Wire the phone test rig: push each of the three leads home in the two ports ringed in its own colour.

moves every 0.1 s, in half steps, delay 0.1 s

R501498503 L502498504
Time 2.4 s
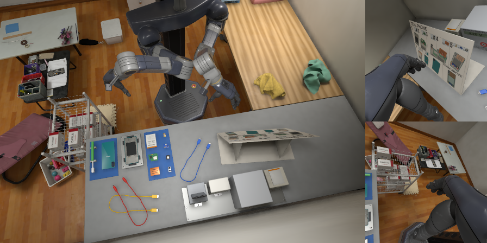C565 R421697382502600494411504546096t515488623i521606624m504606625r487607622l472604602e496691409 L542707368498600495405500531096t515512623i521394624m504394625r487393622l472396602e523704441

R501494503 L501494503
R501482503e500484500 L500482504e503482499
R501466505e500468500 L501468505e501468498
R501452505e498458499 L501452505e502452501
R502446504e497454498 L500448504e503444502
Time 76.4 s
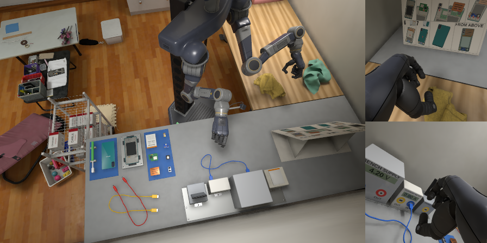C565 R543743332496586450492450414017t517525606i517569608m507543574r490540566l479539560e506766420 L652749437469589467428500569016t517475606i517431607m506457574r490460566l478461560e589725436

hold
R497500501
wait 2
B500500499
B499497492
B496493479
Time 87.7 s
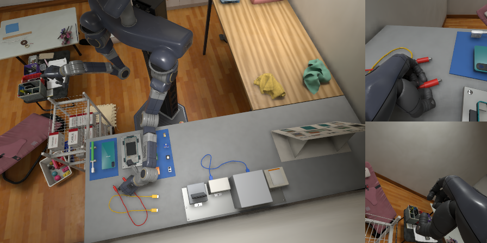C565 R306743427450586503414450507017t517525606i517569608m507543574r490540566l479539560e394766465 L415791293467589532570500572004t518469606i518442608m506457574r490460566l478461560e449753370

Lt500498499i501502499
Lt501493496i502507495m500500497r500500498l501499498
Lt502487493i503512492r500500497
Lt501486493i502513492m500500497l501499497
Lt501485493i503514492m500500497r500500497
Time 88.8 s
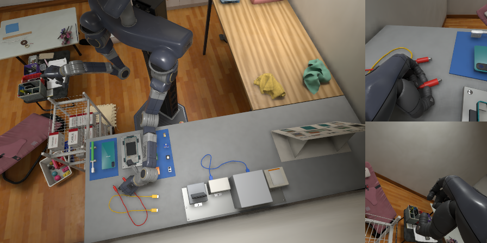C565 R306743427450586503414450507017t517525606i517569608m507543574r490540566l479539560e394766465 L415791293467589532570500572000t518466606i519444607m506457567r490460560l479460554e449753370

L497490505m500500497r500499498l500499498
L495476509t501487493i503513493m500499498r500499498l500499498
L494462510499500502500t501492496i502509496m500499498
L490450513501500503500t500494497i501507497l500499498
L489440515503502502500m500499499r499499499
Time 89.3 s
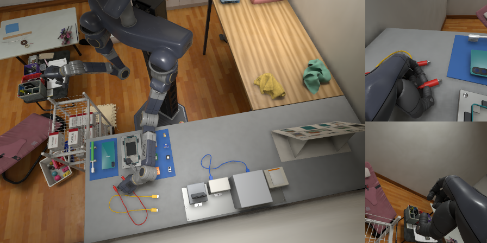C565 R306743427450586503414450507017t517525606i517569608m507543574r490540566l479539560e394766465 L414787294467589532570500572001t518466606i519444607m506456563r490459557l478458552e449753371

L489432515503502502500
L491430516502502504500r500498499
L491430516502502504500
L491428516503502502500
L492428514503502502500
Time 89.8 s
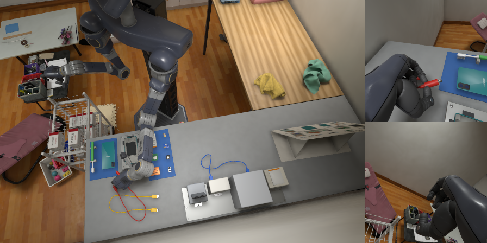C565 R306743427450586503414450507017t517525606i517569608m507543574r490540566l479539560e394766465 L411769298465587534570501571001t518466606i519444608m506455562r490457555l478458550e446751369

L493428512504502505500
L496430507506502506500
L498428503508502507500
L502428501508500509500
L503428499508500509500e481462468
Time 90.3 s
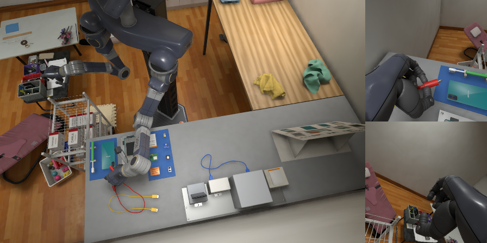C565 R306743427450586503414450507017t517525606i517569608m507543574r490540566l479539560e395766465 L409749301462584539572500570001t518466606i519444608m506455562r490456555l478458550e442745363

L503428499509500508500
L500426500509502508500
L501428498507500508500e500464468
L503430499507500508500e524480466
L504438500508500507500e540490466
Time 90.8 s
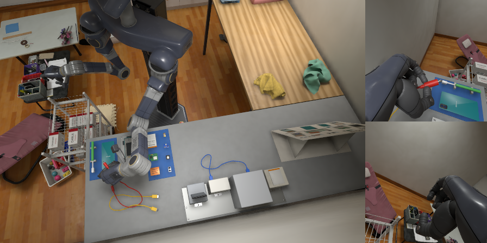C565 R306743427450586503414450507017t517525606i517569608m507543574r490540566l479539560e395766465 L409730300456578545571500570001t518466606i519444608m506455562r490456555l478458550e439735355

L504448500508500507500t501493496i502508495l500500501e539492469
L502462501t501494497i502507496e525492480
L499478502502500504500e513494489
L499488502i501507496
hold
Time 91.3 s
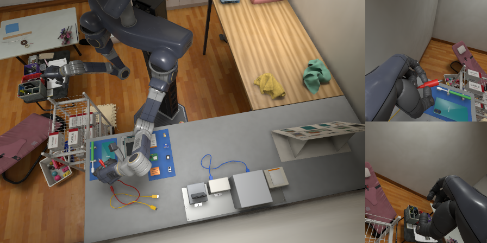C565 R306743427450586503414450507017t517525606i517569608m507543574r490540566l479539560e395766465 L410717300452573549572500570002t518466606i520444608m506455562r490456555l478458551e447732348

hold
hold
hold
hold
L507500500
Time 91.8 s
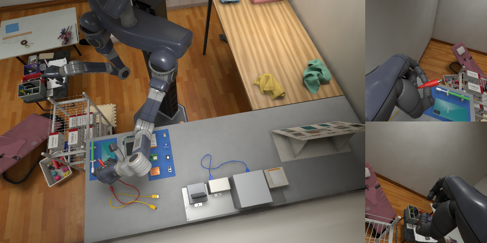C565 R306743427450586503414450507017t517525606i517569608m507543574r490540566l479539560e395766465 L410717300452573549572500570002t518466606i519444608m506455562r490456555l478458551e447732348

L515502497498498499500
L529504494499496497500e526508494
L543506490498494496500e538510490
L557510484498492496500e547512490
L567512481498490496500e549510491
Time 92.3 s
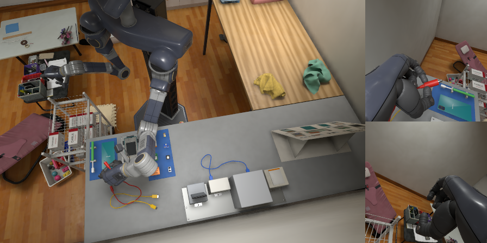C565 R306743427450587503414450507017t517525606i517569608m507543574r490540566l479539560e395766465 L417718297452574546569500572002t518466606i519444608m506455562r490456555l478458551e452733346

L570512478496490495500e549508491
L573514477496490495500e549506491
L575514478496490495500e545504494
L575514478496490495500e551504495
L572518479496488495500e560508500
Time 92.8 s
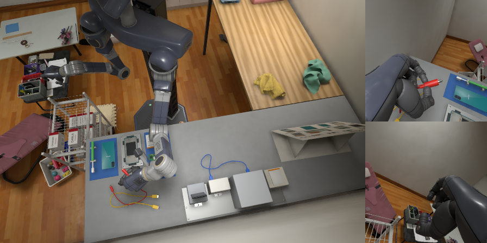C565 R306743427450586503414450507017t517525606i517569608m507543574r490540566l479539560e394766465 L437722291451578539562500579002t518466606i519444608m506455562r490456555l478458551e465736344

L567524481496488495500e565514507
L559530485496486495500e562520517
L554538490499484495500e547524522
L548546493499482495500
L541552496497482494500
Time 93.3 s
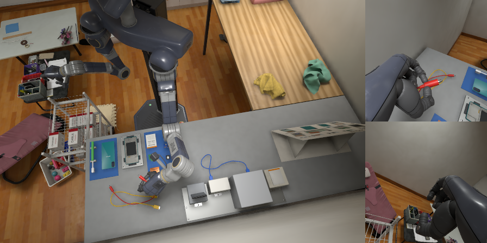C565 R306743427450586503414450507017t517525606i517569608m507543574r490540566l479539560e394766465 L453731285450581530551499586002t518466606i519444608m506455562r490456555l478458551e481740347

L539556497497482494500
L538556499496482495500
L539556497498480496500
L539556497499480495500
L538556499497482494500
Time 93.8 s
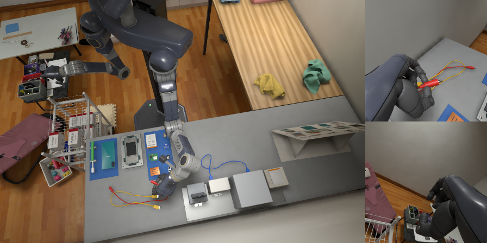C565 R306743427450586503414450507017t517525606i517569608m507543574r490540566l479539560e394766465 L464747283449584519534499594002t518466606i519444608m506455562r490456555l478458551e483749356

L535552499497482494500
L529542498499486495500
L523534500498488496500
L516524500499492497500
L511514502499494497500
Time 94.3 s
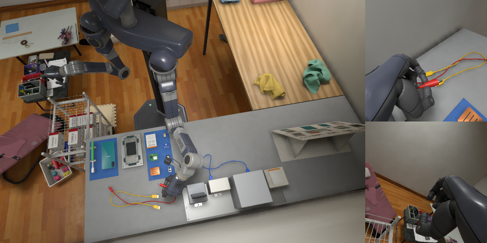C565 R306743427450586503414450507017t517525606i517569608m507543574r490540566l479539560e394766465 L472760282451586511521500598002t518466606i519444608m506455562r490456555l478458551e483754364

L504506500
hold
hold
hold
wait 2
L500496504
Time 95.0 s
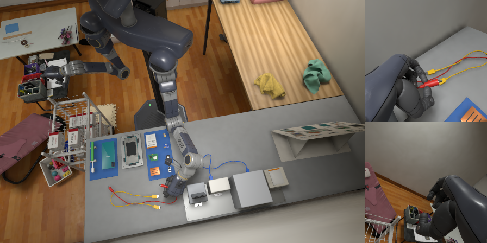C565 R306743427450586503414450507017t517525606i517569608m507543574r490540566l479539560e394766465 L473761282451587510519500598002t518466606i519444608m506455562r490456555l478458551e483755365

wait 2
L499498502
hold
L499500502
L499508502
L498518503500498500500
L496532502498496499500
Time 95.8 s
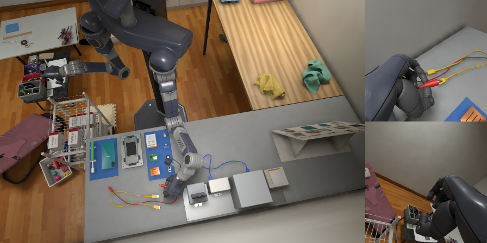C565 R306743427450586503414450507017t517525606i517569608m507543574r490540566l479539560e394766465 L473762282451587510519500598002t518466606i519444608m506455562r490456555l478458551e483755365

L496546502499494497500t502493497i501506497
L496556502499492497500
L495558501499492497500
L495558501498492496500
L496554502498492496500
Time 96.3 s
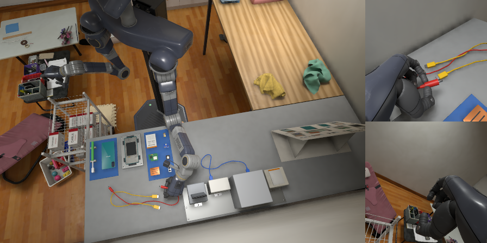C565 R306743427450586503414450507017t517525606i517569608m507543574r490540566l479539560e394766465 L472775282453588507514500599002t519466606i520444608m506455562r490456555l478458551e480759372

L496548502499494497500
L496538502501496498500
L498530503
L501522503498498499500
L501514503498498499500
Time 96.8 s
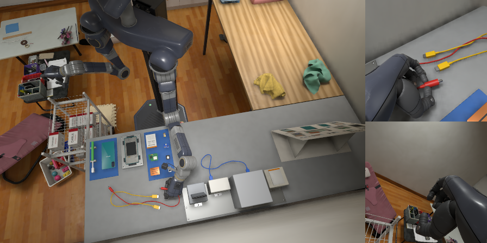C565 R306743427450586503414450507017t517525606i517569608m507543574r490540566l479539560e394766465 L471787282454589505509500600002t519466606i520444608m506455562r490456555l478458551e478761377

L499508502500498500500
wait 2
L501498503
hold
Lt501495497i500505497
Lt500498499i500502499
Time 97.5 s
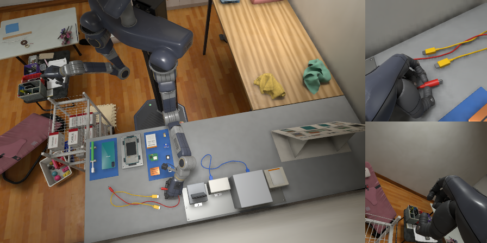C565 R306743427450586503414450507017t517525606i517569608m507543574r490540566l479539560e394766465 L471790282454589504508500600002t519466606i520444608m506455562r490456555l478458551e478762378

Lt500501500i500499500
Lt500502500i501498500
Lt500504501i500497500
Lt500505501i500496500
Lt499509501i498489500m500501505r500502504l501502503
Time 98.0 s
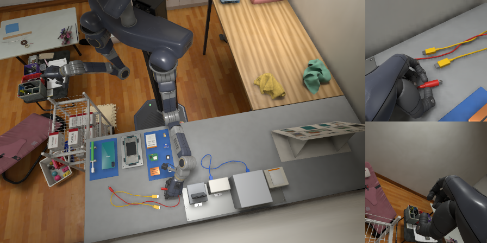C565 R306743427450586503414450507017t517525606i517569608m507543574r490540566l479539560e394766465 L471790282454589504508500600005t519468607i520441608m506455562r490456555l478458551e478762378

Lt498506500m500502507l501503504
Lt498503499m500501508r500502507l500501504
Li499498500m500500507r500501503l501502503
Lm500500505l501502503
Lr500500502l501501503
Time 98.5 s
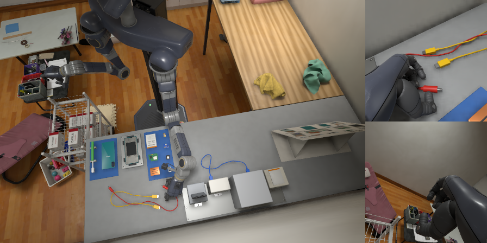C565 R306743427450586503414450507017t517525606i517569608m507543574r490540566l479539560e394766465 L471790282454589504508500600017t517476607i518431608m506456571r490459562l478460555e478762378

hold
Lm500500501
L501494503r500500502l500500501
L499490502l500500501
L497484501
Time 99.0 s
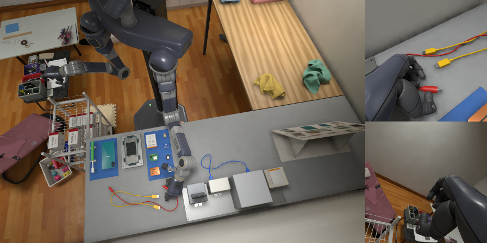C565 R306743427450586503414450507017t517525606i517569608m507543574r490540566l479539560e394766465 L471789282454589504508500600017t517475606i517431608m506457574r490459564l479461559e478762378

L495472501r500501501
L492462502
L486456501500504500500
L475454499500508500500
L453456498500514500500
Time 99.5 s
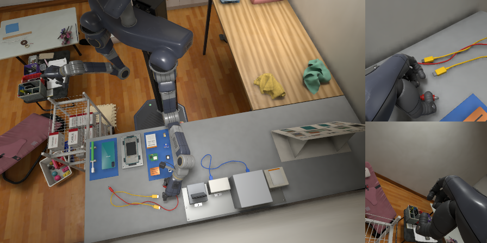C565 R306743427450586503414450507017t517525606i517569608m507543574r490540566l479539560e394766465 L468781282454589504510500600017t517475606i517431608m506457574r490460566l479461559e478761376

L431460495500520500500
L414466492500526500500
L405472492500528500500
L401478492500526500500
L399482491499524502500
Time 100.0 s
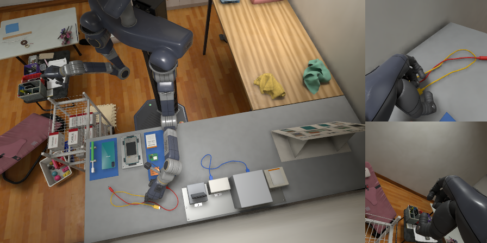C565 R306743427450586503414450507017t517525606i517569608m507543574r490540566l479539560e394766465 L447772280457589514531500595017t517475606i517431608m506457574r490460566l479461559e476757369

L399488491499526502500
L401492492500526500500
L400498493500526500500
L400504493499526502500
L409512494497528501500
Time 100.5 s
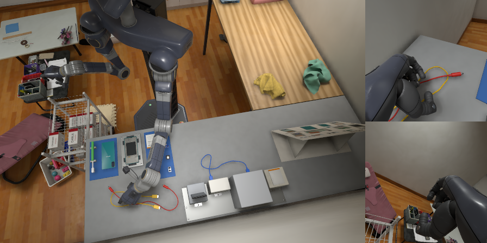C565 R306743427450586503414450507017t517525606i517569608m507543574r490540566l479539560e394766465 L420770278461589525553499585017t517475606i517431608m506457574r490460566l479461559e469751359

L422516495497528501500
L445514496500522500500
L469510498500512500500
L488504500499506502500
hold
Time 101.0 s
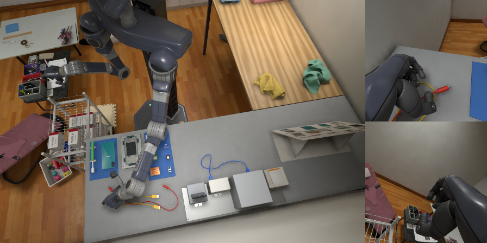C565 R306743427450586503414450507017t517525606i517569608m507543574r490540566l479539560e394766465 L404774276467589532569500573017t517475606i517431608m506457574r490460566l479461559e462742350

hold
hold
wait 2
L502500501
hold
hold
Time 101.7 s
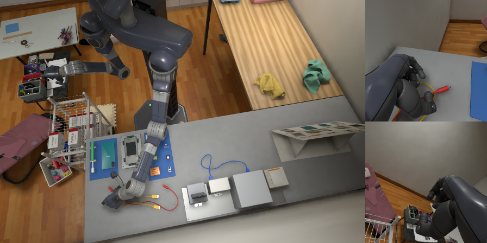C565 R306743427450586503414450507017t517525606i517569608m507543574r490540566l479539560e394766465 L404774276467589532569500572017t517475606i517431608m506457574r490460566l479461559e462742350

hold
L495508504
L490518510
L483534518
L479546520498500499500
L480550519
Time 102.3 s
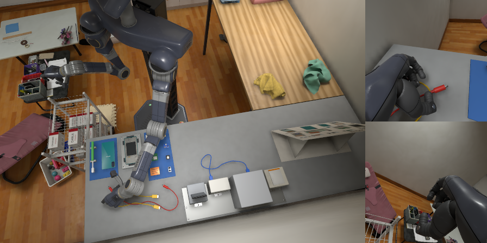C565 R306743427450586503414450507017t517525606i517569608m507543574r490540566l479539560e394766465 L401780278467589532569500572017t517475606i517431608m506457574r490460566l479461559e462744352

L484546516
L491536508
L498528503
L501518503
L501510503
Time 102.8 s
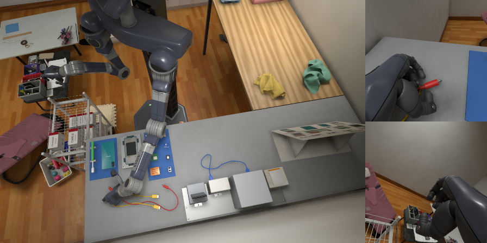C565 R306743427450586503414450507017t517525606i517569608m507543574r490540566l479539560e394766465 L398790281467589531569500572017t517475606i517431608m506457574r490460566l479461559e460746355

L501506503
L501506503501500498500
hold
Li499500500
hold
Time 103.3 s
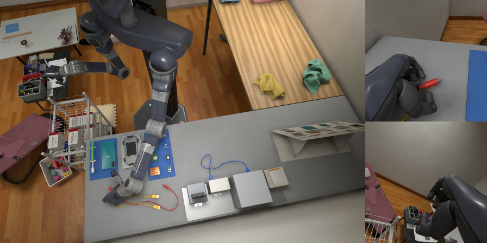C565 R306743427450586503414450507017t517525606i517569608m507543574r490540566l479539560e394766465 L398791280467589531569500573016t517475606i517431608m506457574r490460566l479461559e460746354

Lt500496500i500504500
Lt500495500i500505500
hold
Li501505500
hold
Lt499498501i500504501
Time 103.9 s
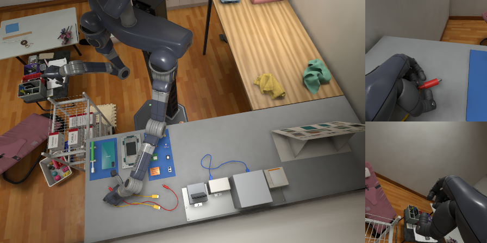C565 R306743427450586503414450507017t517525606i517569608m507543574r490540566l479539560e394766465 L398791280467589531569500573009t518471606i518437607m506457574r490460566l479461559e460746354

Lt499498501i500504501
Lt499497500i500504500
Lt500496500i501505500
Lt500496500i501505500
Lt500496500i501505500
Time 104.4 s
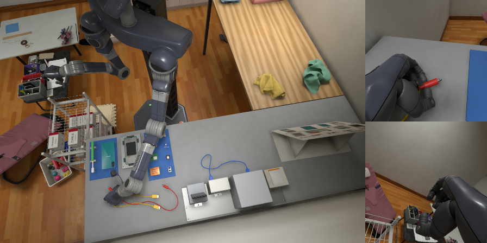C565 R306743427450587503414450507017t517525606i517569608m507543574r490540566l479539560e394766465 L398791280467589531569500573003t518468606i519442608m506457574r490460566l479461559e460746354

Lt500495498i501505497m500500499
Lt501488494i502511493m500500497r500500497l501499498
Lt501483491i503516490
Li502515491m500500497l501499497
Lm500500497r500500497
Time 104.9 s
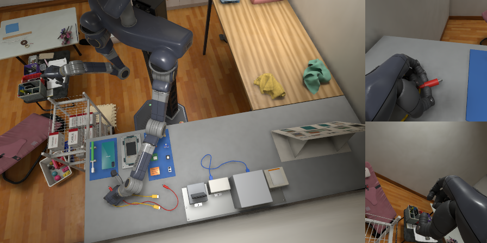C565 R306743427450587503414450507017t517525606i517569608m507543574r490540566l479539560e394766465 L398791280467589531569500573000t518466606i519444607m506457572r490460563l479460557e460746355

Lm500500497l500500498
Lm500500497r500500497l500500498
hold
Lm500500497r500500497l500500498
L501498503
L501492503m500500497r499499498l500499498
L501482503t501486492i502514491m500500497r499499498l500499498
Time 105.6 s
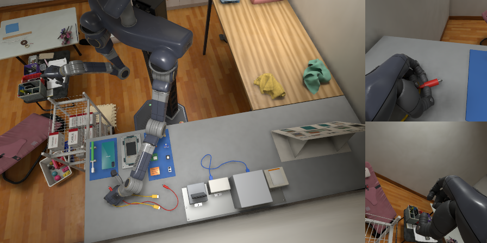C565 R306743427450586503414450507017t517525606i517569608m507543574r490540566l479539560e394766465 L398791280467589531569500573000t518466606i519444608m506456566r491460558l479460553e460746355

L502468501t501490495i501510494
L506456497500496500500t501493497i501508496m500499498r500499499
L509448492500492500500l500499499
L512446484501486503500r500498499
L514442476501480503500t501492496m500499500
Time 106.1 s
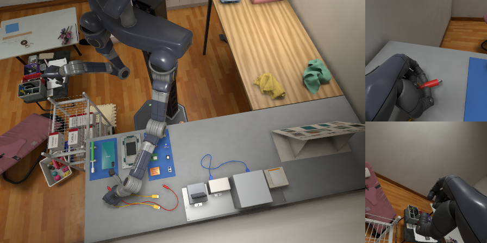C565 R306743427450586503414450507017t517525606i517569608m507543574r490540566l479539560e394766465 L399782279466589530567500575001t517466606i519444608m506456563r490459557l478459551e461746354

L521442468501474503500
L524442463502470504500e510490487
L527442460502468504500
L528442459501466503500
L527446460501464503500
